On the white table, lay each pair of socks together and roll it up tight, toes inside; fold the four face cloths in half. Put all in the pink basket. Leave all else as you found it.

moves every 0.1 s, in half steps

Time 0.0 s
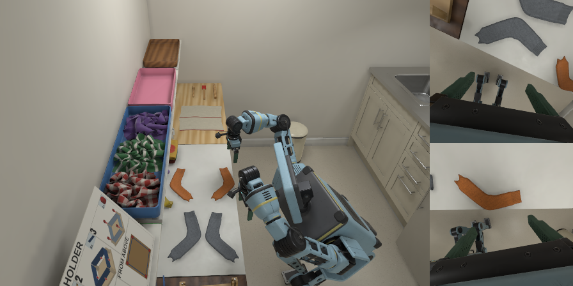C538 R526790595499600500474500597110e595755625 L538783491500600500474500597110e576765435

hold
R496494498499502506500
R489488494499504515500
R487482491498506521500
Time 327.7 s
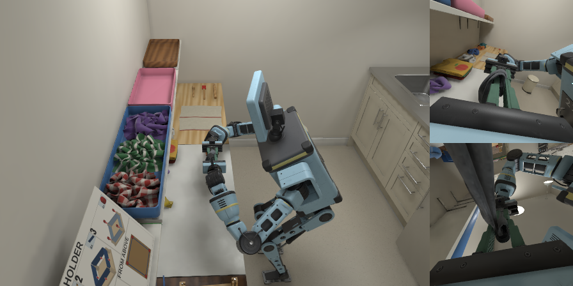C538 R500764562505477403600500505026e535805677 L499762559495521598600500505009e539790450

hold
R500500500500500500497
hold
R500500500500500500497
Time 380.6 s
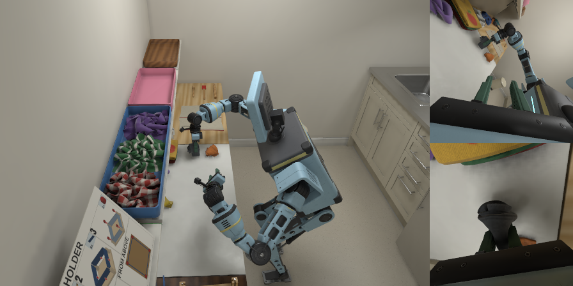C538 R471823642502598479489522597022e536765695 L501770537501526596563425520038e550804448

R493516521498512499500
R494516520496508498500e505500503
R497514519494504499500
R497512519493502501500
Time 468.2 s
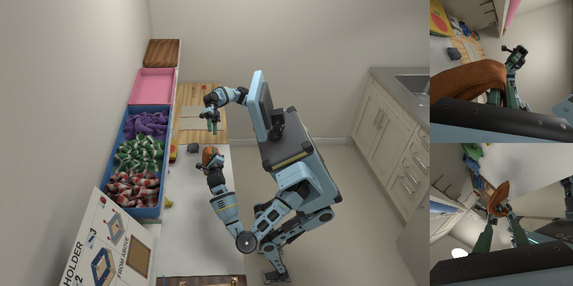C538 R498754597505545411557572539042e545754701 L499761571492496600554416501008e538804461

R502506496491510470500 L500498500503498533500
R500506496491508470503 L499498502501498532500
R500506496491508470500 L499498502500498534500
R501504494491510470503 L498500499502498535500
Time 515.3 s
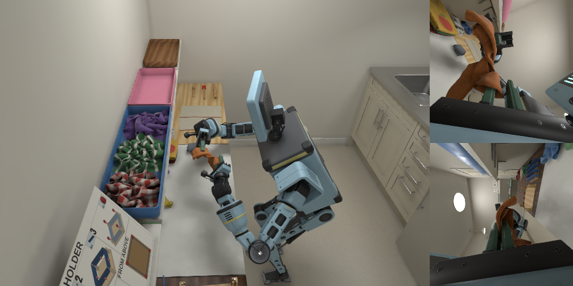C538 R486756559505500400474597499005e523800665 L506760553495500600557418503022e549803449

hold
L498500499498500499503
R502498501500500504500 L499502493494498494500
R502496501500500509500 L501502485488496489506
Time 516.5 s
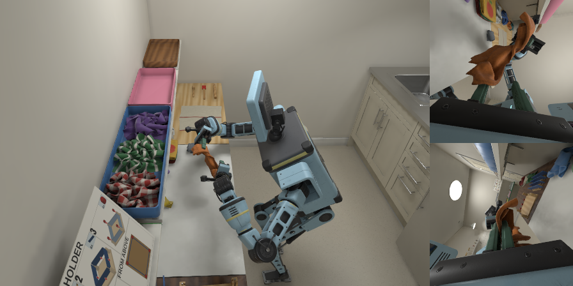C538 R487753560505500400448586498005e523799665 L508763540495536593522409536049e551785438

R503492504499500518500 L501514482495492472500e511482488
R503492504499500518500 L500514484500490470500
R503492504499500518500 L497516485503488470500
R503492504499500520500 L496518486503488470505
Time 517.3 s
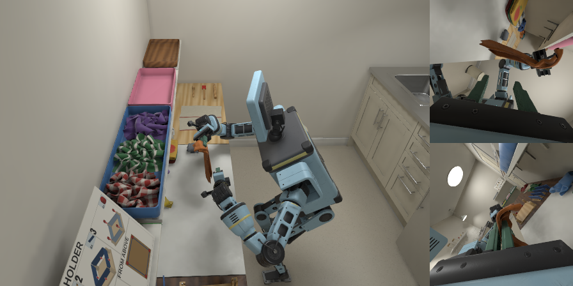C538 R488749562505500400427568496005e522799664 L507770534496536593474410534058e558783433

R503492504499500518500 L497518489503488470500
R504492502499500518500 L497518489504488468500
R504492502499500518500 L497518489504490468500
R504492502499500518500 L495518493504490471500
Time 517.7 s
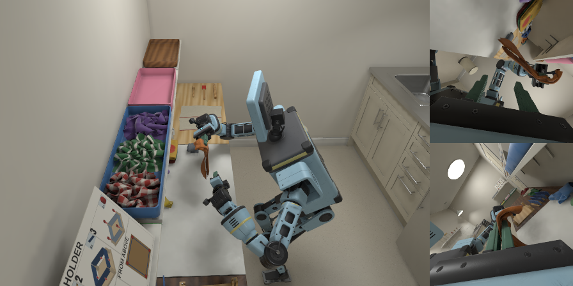C538 R489747562505500400418557496005e522799663 L506774531496534594451418528058e561783431

R504494502499500518500 L494516499507492470500
R505496503499500518500 L494516503510494469503
R505496503499500518500 L493516505510494469500
R506494501499500520500 L494514508510494469500
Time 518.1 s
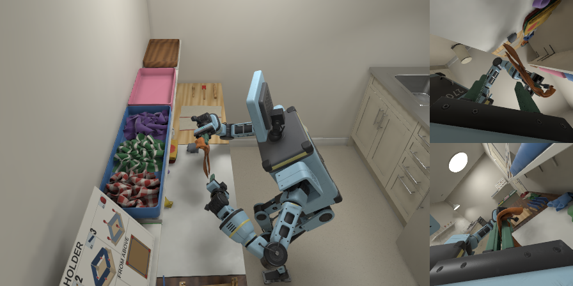C538 R490746563505500400411546496005e522800663 L505778532499528596432430520061e562785432

R506494501499500520500 L494514508510494469500
R506494501499500518500 L492516507510494469500e498508504
R506494501499500518500 L492514507512494470500e497508505
R508494502499500518500 L492512507512494470500e500512504
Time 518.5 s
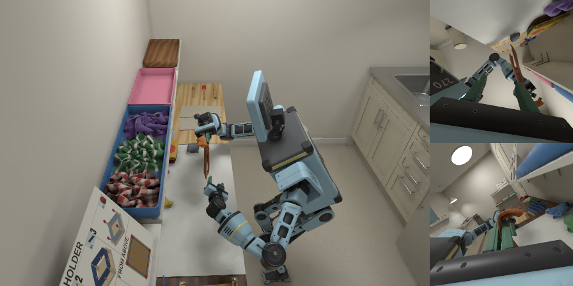C538 R491745563505500400406532495005e522800663 L503781534500520598416446511061e562788433

R508496502499500518500 L494514508510494469500e499514506
R506496501499500518500 L493514510510496469500e500514504
R506496501499500518500 L491516509512494470500
R506494501499500518500 L490516506512494470500
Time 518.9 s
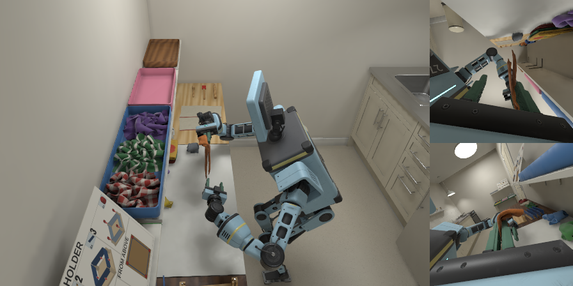C538 R493744563505500400402519495005e522800662 L501784536500511599406467503061e561791434

R506494501499500518500 L492514507510494469500
R506494501499500518500 L492514507510494469500
R506494501499500518500e500496504 L492514507510494469500
R506496501499500518500 L492514507512496470500e503528511
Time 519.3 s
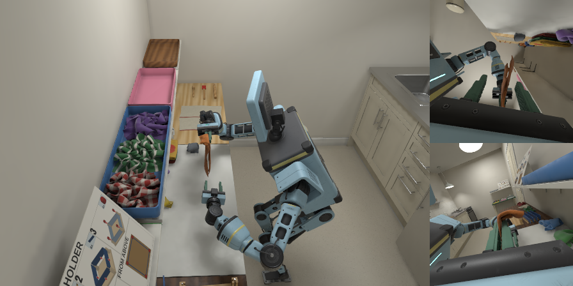C538 R494743564505500400400506495005e522800662 L499787537498504600401490498061e562794435

R506496501500500513500 L492510507510496478500e504532514
R504498500500500509500 L495508504506496485500e503524511
R502498501 L497504501502498492500
R500500500499500502500
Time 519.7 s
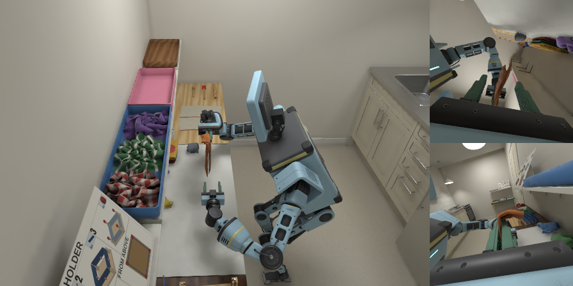C538 R495742564505500400400500495005e522800663 L498788538496500600400500496061e562799437

hold
hold
hold
hold
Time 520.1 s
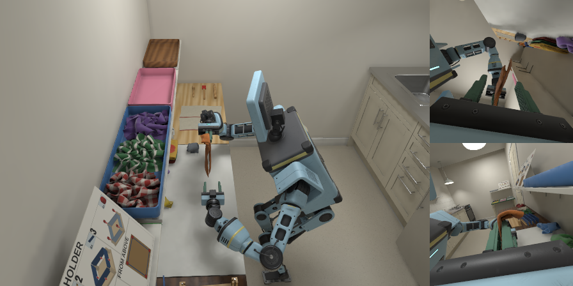C538 R495742564505499400400500495005e522800663 L498788538496500600400500496061e562799437

hold
hold
hold
hold
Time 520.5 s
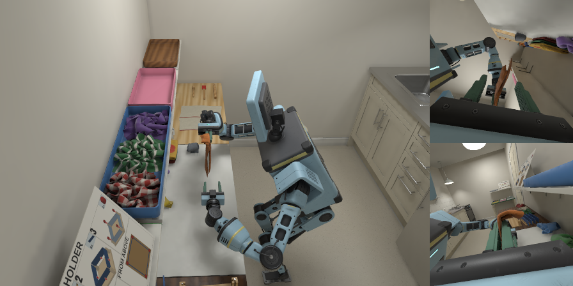C538 R495742564505499400400500495005e522800663 L498788538496500600400500496061e562799437

hold
hold
hold
hold
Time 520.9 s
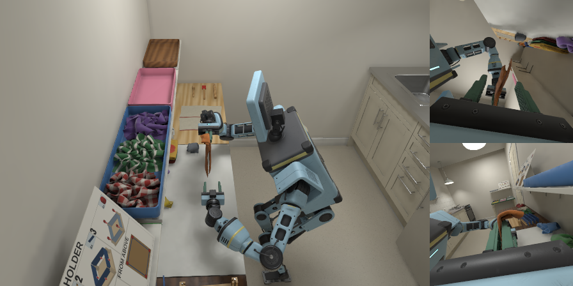C538 R495742564505500400400500495005e522800663 L498788538496500600400500496061e562799437

hold
hold
hold
hold
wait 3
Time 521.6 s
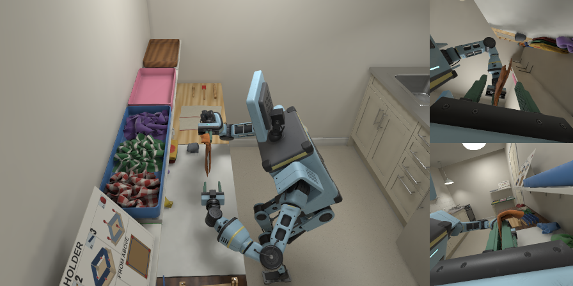C538 R495742564505500400400500495005e522800663 L498788538496500600400500496061e562799437

L495498509496500500497
L493496517491500500496
L489494524489500499500
L488494530487498500497
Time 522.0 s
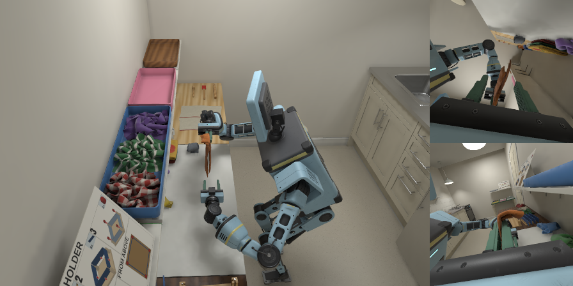C538 R495742564505500400400500495005e522800663 L497788541496505600400500496057e559797438

L487494534484498500500
L487494534484500500497
L487496532485500499500
L489498533487500500500
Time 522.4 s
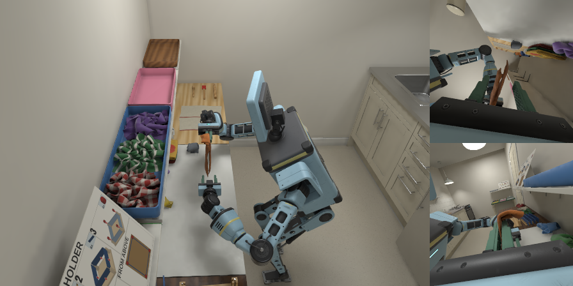C538 R495742564505499400400500495005e522800663 L494787548495517598400500495051e551792441

L493500535491500500500
L495502536496500500497
L496506537
L499508536
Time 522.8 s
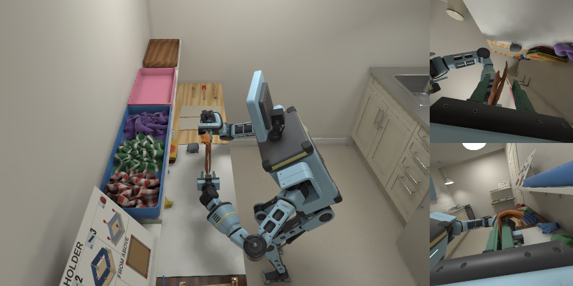C538 R495742564505500400400500495005e522800663 L492787556496521598400500496048e545791445

L499508536
L499506536500498500497
L498506529
L501504519
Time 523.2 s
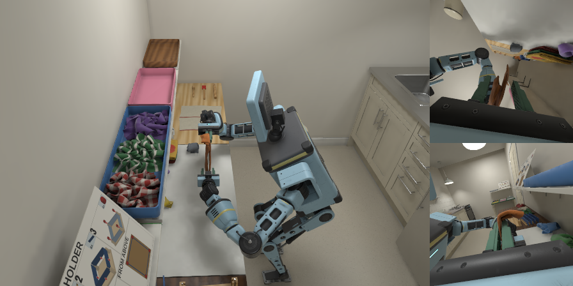C538 R495742564505500400400500495005e522800663 L492789564495521598400500495045e541792449

L500502509
hold
hold
hold
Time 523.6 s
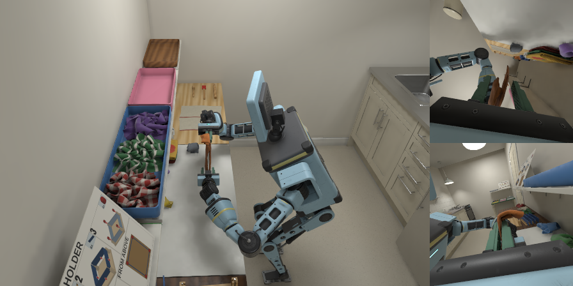C538 R495742564505500400400500495005e522800663 L492789565495521598400500495045e540792450

L500500500500500500497
hold
L500500500500500500497
hold
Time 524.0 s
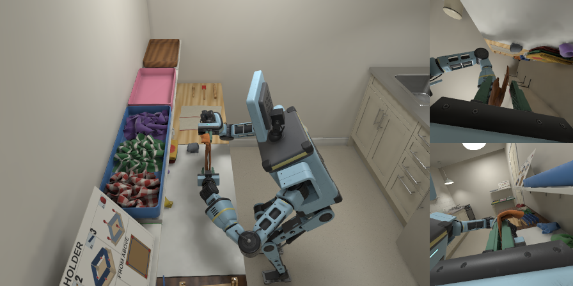C538 R495742564505500400400500495005e522800663 L492789565495521598400500495039e540792450

L500500500502500501497
hold
L500500500500500500497
hold
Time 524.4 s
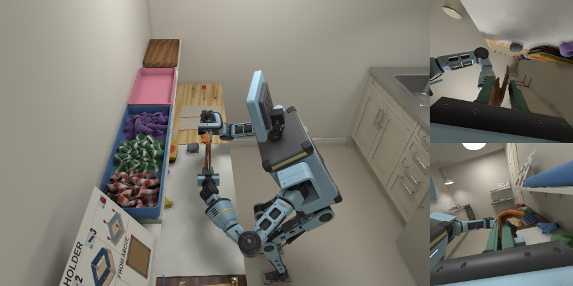C538 R495742564505500400400500495005e522800663 L492789565495521598400500495033e540792450

L500500500500500500497
hold
L500500500500500500497
hold
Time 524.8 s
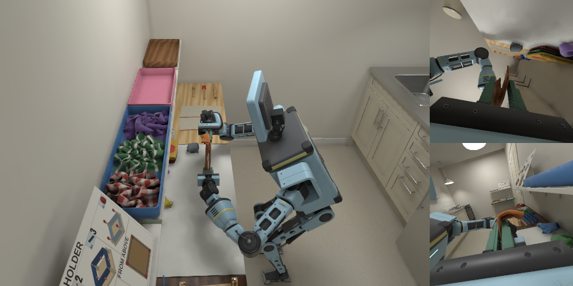C538 R495742564505500400400500495005e522800663 L492789565495521598400500495027e540792450

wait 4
L500500500500500500497
L500500500500500500496
hold
L500500500500500500497
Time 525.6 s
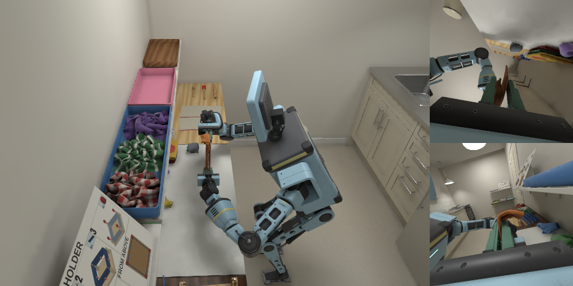C538 R495742564505500400400500495005e522800663 L492789565495521598400500495023e540792450

hold
L500500500500500500497
hold
L500500500500500500497
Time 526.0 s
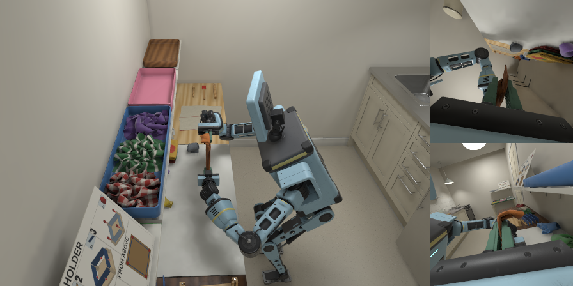C538 R495742564505500400400500495005e522800663 L492789565495521598400500495017e540792450

hold
hold
L500500500500500500497
hold
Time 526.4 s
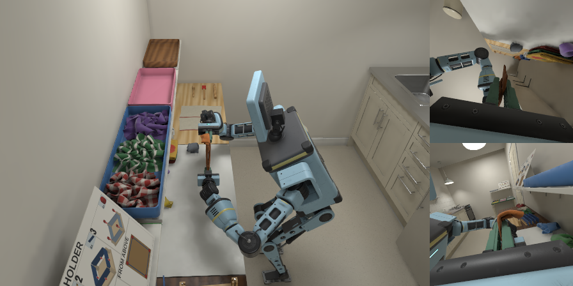C538 R495742564505500400400500495005e522800663 L492789565495521598400500495011e540792450

L500500500500500500497
hold
L500500500500500500497
hold
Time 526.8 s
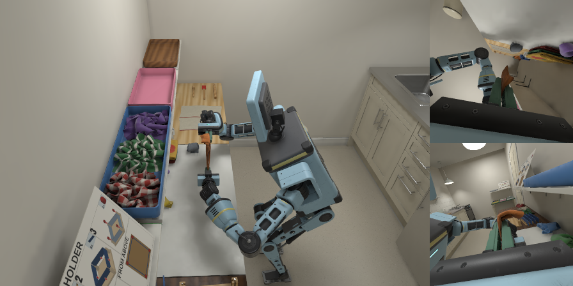C538 R495742564505500400400500495005e522800663 L492789565495521598400500495004e540792450

hold
hold
hold
L500500500500500500508
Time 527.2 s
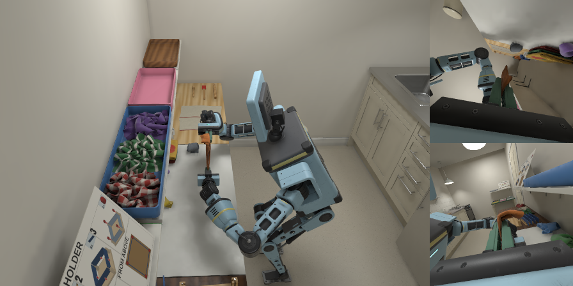C538 R495742564505500400400500495005e522800663 L492789565495521598400500495004e540792450

hold
hold
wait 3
R497502501501500494500 L503498499
R493506501501500485500 L504494500
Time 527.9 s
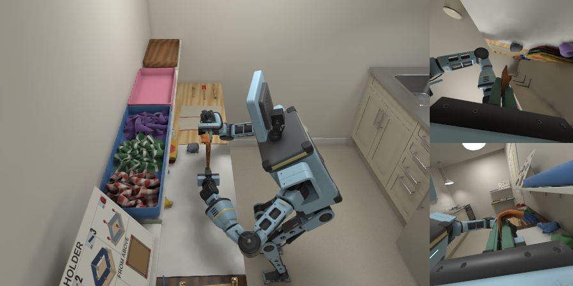C538 R494742564505500400400502495005e522800663 L492789565495521598400500495004e540792450

R488510501502500476500 L504492500
R487512500501500469500 L507492499503502499500
R485512499500500466500 L507492499
R484512500502500467500 L507490499
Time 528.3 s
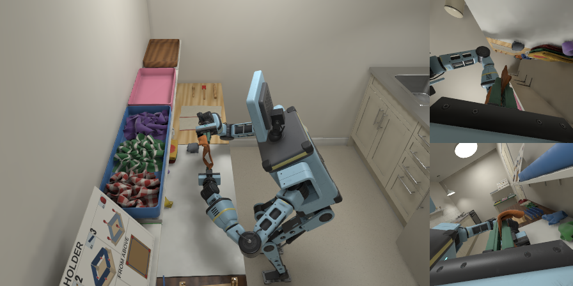C538 R492745564505500400403523495005e522800663 L494787565496520598400500495004e541792449

R484510500501500469500 L507490499502500501500
R487510500501500469500 L508490502
R487512500502500467500 L506490501
R484512500502500467500 L507490499503500499500
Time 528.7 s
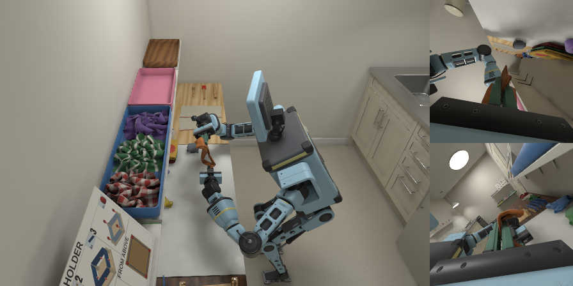C538 R489747564505500400411546496005e522800663 L495785565495519598400500495004e541791449

R484512500500500466500 L507492499
R485512499500500466500 L507492499e501490494
R485512499502500467500 L507490499
R484512500502500467500 L509490500502500501500
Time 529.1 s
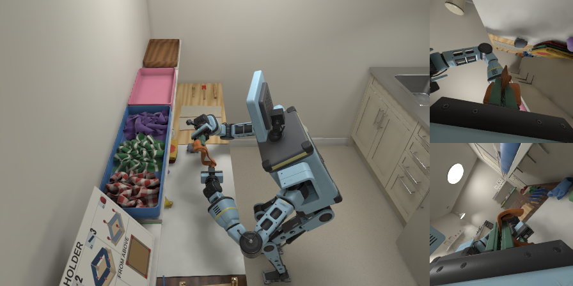C538 R485750563505500400426567497005e522800663 L497783565496518598400500495004e541789448

R487512500502500467500 L508490502
R488514501501500469500e502496508 L506490501503500499500
R491516500501500469500 L507490499
R494518499502500467500 L507490499
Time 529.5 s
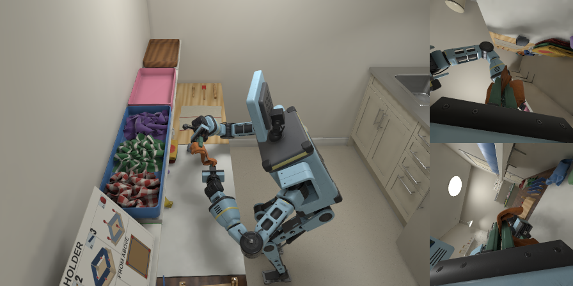C538 R482753563505500400444583497005e522799665 L498781565496516599400500495004e542789447

R496520498500500466500 L507490499502500501500
R498520499500500466500 L507490499
R498520499502500467500 L507490499
R498520499502500467500 L506490501502500501500
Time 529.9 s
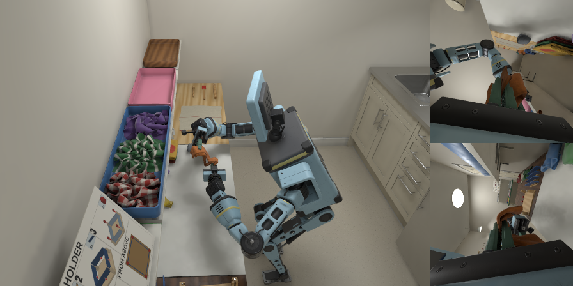C538 R482757563505500400467595499005e524800666 L500778565495515599400500495004e542788446

R498522499502500467500 L506490501503500499500
R500522500502500467500 L506490501503500499500
R501520498499500468500 L504488500
R499520497500500470500 L504490500502500501500
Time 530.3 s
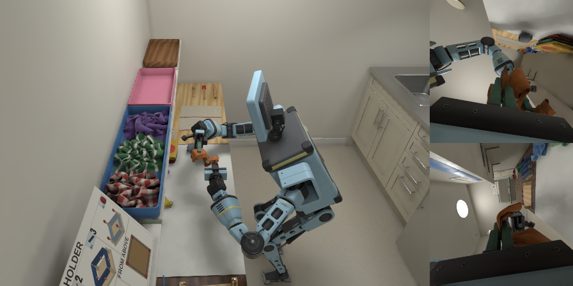C538 R482762563505500400492600500005e525802667 L501776565495514599400500495004e542788446

R498514499501500480500 L502494501
L500498500
hold
hold
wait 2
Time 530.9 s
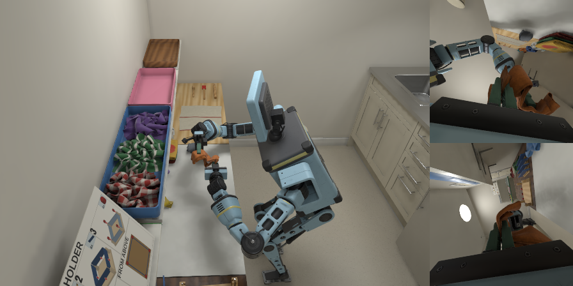C538 R482764563505500400500600500005e525802667 L501775565495513599400500495004e542787446

R500508500500500487500 L500496500503500499500
R498518499501500473500 L502490501
R498522499500500466500e504500509 L502488501
R498520499500500466500e504498509 L502486501502500501500
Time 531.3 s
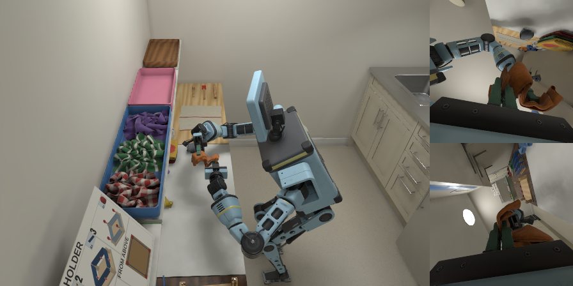C538 R481767563505500400517599501005e526802669 L502774565495512599400500495004e542787446

R498520499502500467500 L503488499
R501522498502500467500 L503488499504500500500
R501524498500500466500 L502488501
R501520498500500466500 L504488502
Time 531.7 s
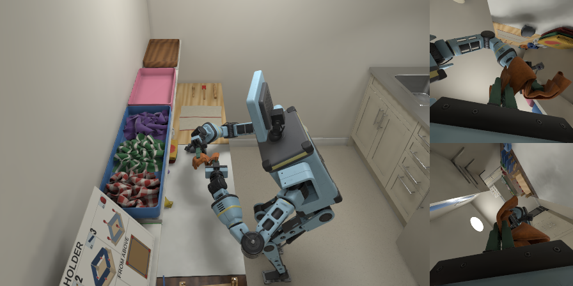C538 R481771562505500400541591502005e527803670 L502771565495510599400500495004e542787446

R501520498502500467500 L502488501502500501500
R503520499502500467500 L503488499
R505520498502500467500 L503488499503500499500
R510520498501500469500 L503486499504500500500
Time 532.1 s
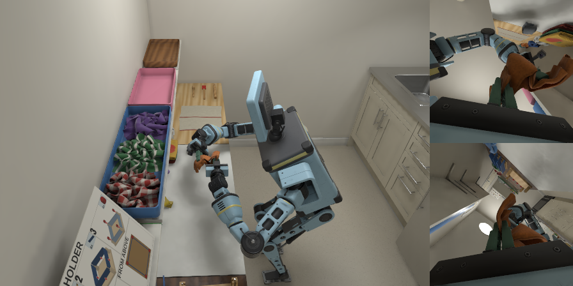C538 R482776562505500400562578503005e528803671 L503768565495508600400500495004e542786446

R512520499501500469500 L502488501
R512518499500500466500 L502488501
R513518498500500466500e507496513 L502488501503500499500
R514520499502500467500 L500488500
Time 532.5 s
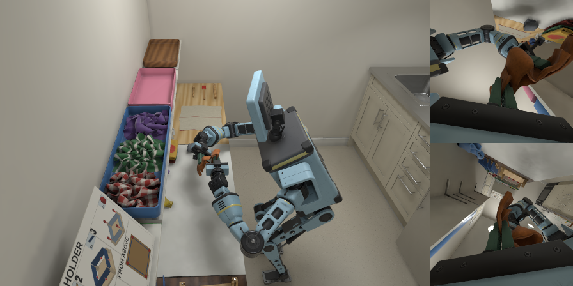C538 R485780562505500400580560504005e530803674 L503766565495506600400500495004e541786446

R513518500502500467500 L498490499504500500500
R512518499500498466500 L496488500504500500500
R513520498501498469500 L493490501504500500500
R513520498501500469500 L493490501506500501500
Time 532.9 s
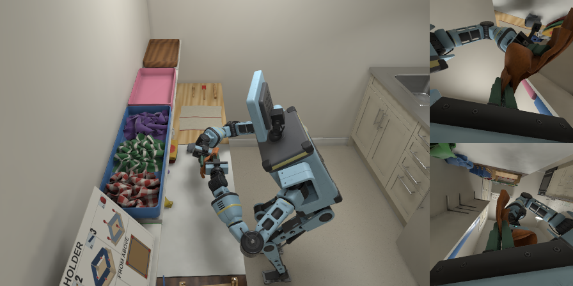C538 R487784562505500400592539505005e532803676 L502763565495503600400500495004e541787447

R513518500502500467500 L493490501506500501500
R514518499502500467500 L491490500504500500500
R513518498500500466500 L491490500504500500500
R512518499501500469500 L494490499504500500500
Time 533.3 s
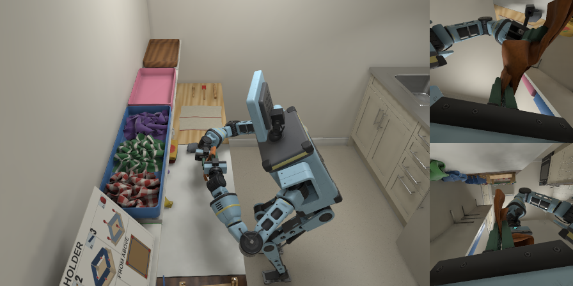C538 R490788561505500400599514505005e533803678 L501761565495499600400500495004e540789448

R509514500502500476500 L494492499504500500500
R507510499501500482500 L496494500
hold
hold
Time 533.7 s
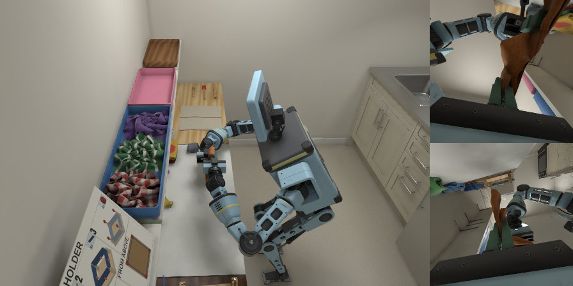C538 R492790561505500400600501505005e534803679 L500760565496497600400500496004e540790449

R500500500500500500500
hold
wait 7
R500500500500500500515
hold
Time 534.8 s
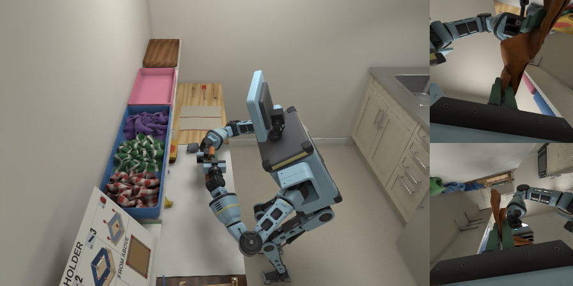C538 R492790561505500400600501505013e534803679 L500760565495497600400500495004e540790449

hold
hold
R500500500500500500520
hold
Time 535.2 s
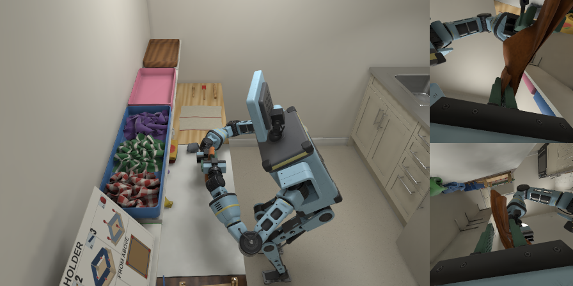C538 R492790561505500400600501505039e534803679 L500760565495497600400500495004e540790449

hold
hold
hold
hold
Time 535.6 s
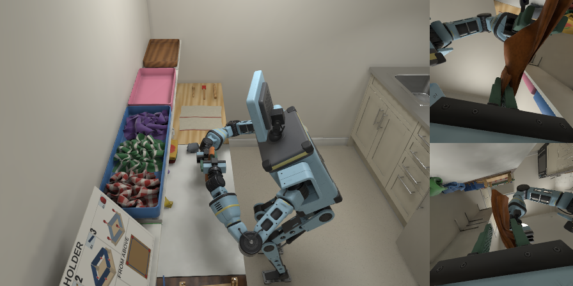C538 R492790561505500400600501505040e534803679 L500760565495497600400500495004e540790449

hold
hold
hold
R501498512501500498503
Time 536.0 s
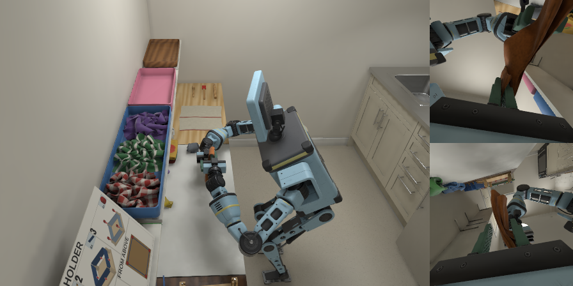C538 R492790561505500400600501505040e534803679 L500760565495497600400500495004e540790449

R502496526501500498507
R503494540e519488528
R503492549500500500504e525488534
R503490554e527488535
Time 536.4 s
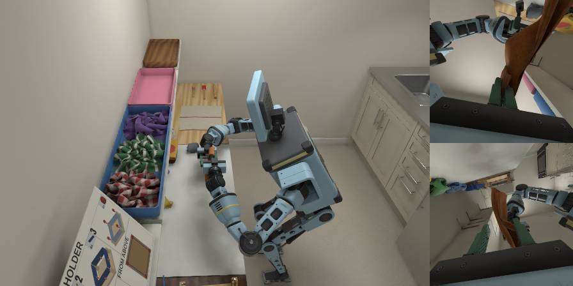C538 R492789571505500400600500505051e538801684 L500760565495497600400500495004e540790449

R503492554500500500504e527490530
R503488549e525488529
R504482543e521486525
R506474535
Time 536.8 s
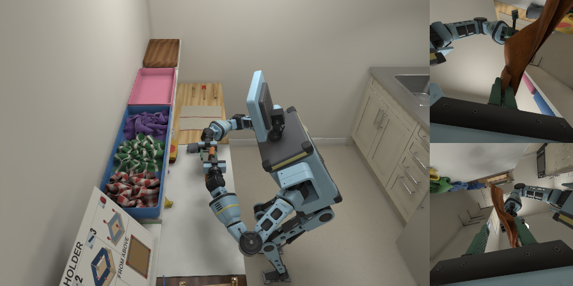C538 R493786581504500400600500504055e544798691 L500760565495497600400500495004e540790449

R505464528
R507456520e505492507
R509450514
R508452506
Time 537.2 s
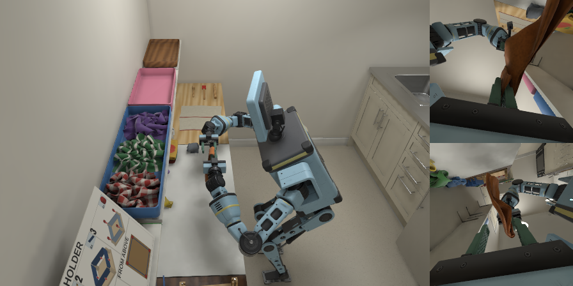C538 R494776585504500400600500504055e545796694 L500760565495497600400500495004e540790449

R508448502
R508448493
R507450488
R508452481
